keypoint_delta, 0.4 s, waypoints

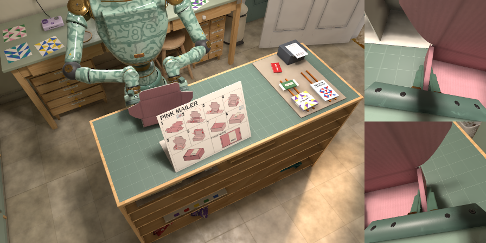R -255 1149 871, 20 74 -64, -95 0 -30, 9. L -54 1150 935, 20 75 -64, -95 0 -30, 9. Base. Camera 1220, -3 81 59, 100 4 0

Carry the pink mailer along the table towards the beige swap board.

R499500500492501497509501502 L499500500509499502492499497 B498546487
